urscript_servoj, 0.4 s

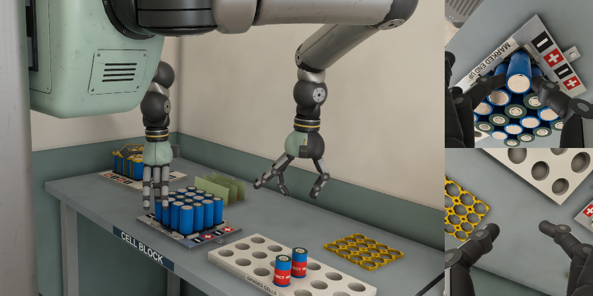R joints 96 30 -117 95 -66 4 30, 538 -174 152, -1 0 -100, -56 83 1, 47, tips 0 -33 145, 23 101 131, 0 32 147, -23 100 132. L joints 80 41 -111 119 -64 -20 26, 389 154 85, 2 -8 -100, 75 66 -4, 26, tips 0 22 144, 23 -79 145, 0 -21 146, -23 -78 145. Torso joints 892. Base. Camera -371 -715 511, 73 64 -25, 67 -74 5
servoj([1.6772, 0.5281, -2.0352, 1.6519, -1.1512, 0.0635, 0.5236]) # right
rq_move(161) # right
set_thumb([0.000, -0.033, 0.145]) # right
set_index([0.023, 0.101, 0.131]) # right
set_middle([0.000, 0.032, 0.147]) # right
set_ring([-0.023, 0.100, 0.132]) # right
servoj([1.3881, 0.7159, -1.9292, 2.0819, -1.1212, -0.3555, 0.4484]) # left
rq_move(203) # left
set_thumb([0.000, 0.022, 0.144]) # left
set_index([0.023, -0.079, 0.145]) # left
set_middle([0.000, -0.021, 0.146]) # left
set_ring([-0.023, -0.078, 0.145]) # left
set_torso([0.892])
set_base([0.000, 0.000, 0.0000])

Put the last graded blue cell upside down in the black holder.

set_index([0.023, 0.103, 0.129]) # right
set_middle([0.000, 0.032, 0.146]) # right
set_ring([-0.023, 0.103, 0.128]) # right
servoj([1.3935, 0.7157, -1.9248, 2.0926, -1.1306, -0.3537, 0.4605]) # left
rq_move(197) # left
set_thumb([0.000, 0.025, 0.145]) # left
set_middle([0.000, -0.022, 0.146]) # left
set_base([0.000, 0.000, -0.0002])
